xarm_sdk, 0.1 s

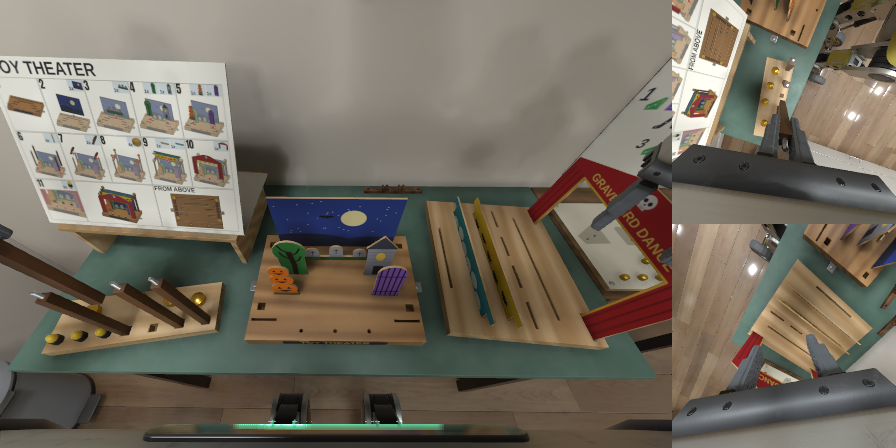R 289 -366 282, -1 0 -100, 71 71 0, 60. L 253 354 323, 2 -13 -99, -99 -14 0, 13. Base. Head 0 52. Camera 115 0 528, 61 0 -79, 0 -100 0
right.set_servo_cartesian([288.6, -366.2, 282.1, -179.8, -0.5, 134.9])
right.set_gripper_position(465)
left.set_servo_cartesian([253.4, 353.6, 323.4, -179.9, -7.7, -81.9])
left.set_gripper_position(101)
base.move(0.0, 0.0, 0.0)
head.move(0.1, 52.1)

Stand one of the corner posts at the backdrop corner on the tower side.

right.set_servo_cartesian([288.9, -366.1, 282.2, -179.9, -0.5, 134.9])
left.set_servo_cartesian([261.0, 333.4, 373.2, -180.0, -7.7, -82.2])
left.set_gripper_position(0)
head.move(0.0, 52.0)
